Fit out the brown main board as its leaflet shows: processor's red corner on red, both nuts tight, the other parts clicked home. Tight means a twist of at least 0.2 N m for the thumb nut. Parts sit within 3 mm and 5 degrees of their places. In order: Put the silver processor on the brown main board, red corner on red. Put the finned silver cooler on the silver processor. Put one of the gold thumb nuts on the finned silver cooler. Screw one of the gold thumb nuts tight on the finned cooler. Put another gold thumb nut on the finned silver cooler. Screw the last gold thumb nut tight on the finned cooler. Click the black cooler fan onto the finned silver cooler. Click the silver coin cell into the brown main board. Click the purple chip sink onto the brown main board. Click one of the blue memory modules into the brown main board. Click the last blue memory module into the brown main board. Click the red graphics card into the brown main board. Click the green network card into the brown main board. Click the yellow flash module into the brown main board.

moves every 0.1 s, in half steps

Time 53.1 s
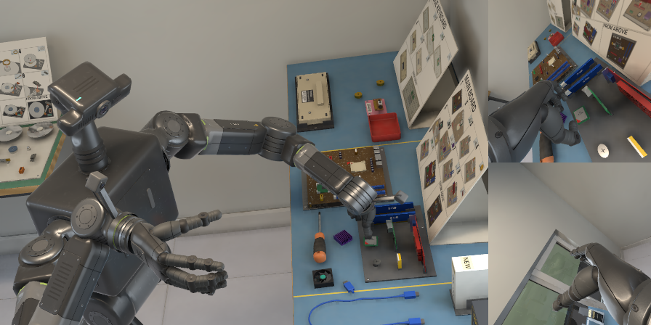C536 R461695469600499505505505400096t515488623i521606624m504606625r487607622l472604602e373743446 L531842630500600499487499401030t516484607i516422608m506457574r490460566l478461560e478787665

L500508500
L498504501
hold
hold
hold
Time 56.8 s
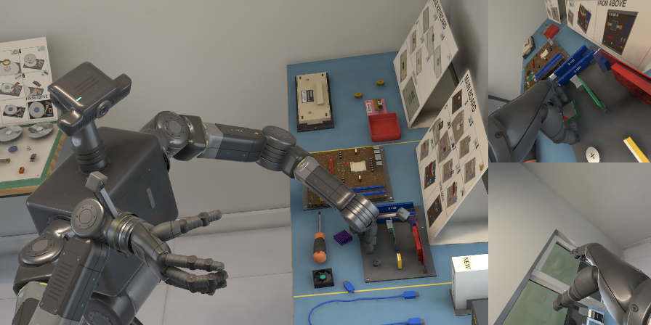C536 R461695469600499505505505400096t515488623i521606624m504606625r487607622l472604602e373743446 L531855630500600499488499401027t516482607i516425608m506457571r491461562l479462556e476792662

Lm500500503r499499504l500500502
hold
L500500500t500496500i500503500l500500502
Lt501491500i501509500m500500501r500500501
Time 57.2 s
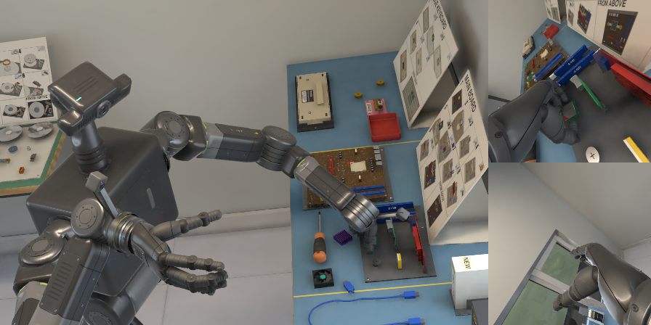C536 R461695469600499505505505400096t515488623i521606624m504606625r487607622l472604602e373743446 L531855630500600499488499401026t516482607i516425608m506457574r490460566l479462558e476792662

Lt502488500i502512500
Li500505500
L498500501t500502499i500501499m500500499
Lt500501498i501503498m500500497r500500497l501499498
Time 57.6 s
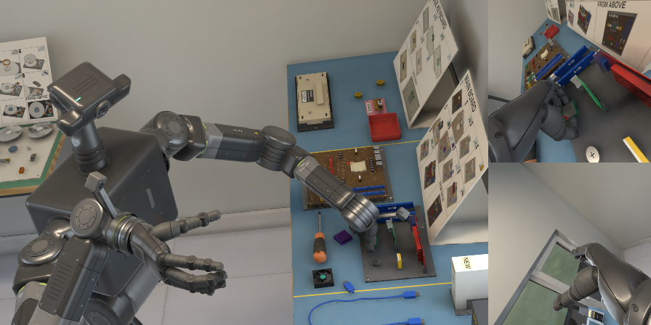C536 R461695469600499505505505400096t515488623i521606624m504606625r487607622l472604602e373743446 L531855630500600499488499401018t517476608i517430608m506457574r490460566l478461559e476792662

Lt499501498
Lt500497499i501504499m500500497r500500497l501499497
Lt500496499m500500497r500500497
Lm500500497l500500498
